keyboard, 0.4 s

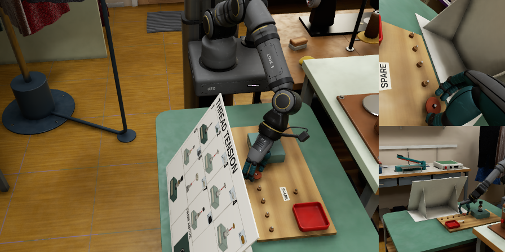R 172 808 694, 0 100 0, -76 1 -65, 31, tips 12 17 104, 20 61 105, 6 62 105. Base. Camera 840, -1 67 74, 100 2 0

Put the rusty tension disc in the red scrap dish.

> f1 s1 x7 thumb -1 5 0 index 0 -8 0 middle 0 -8 0
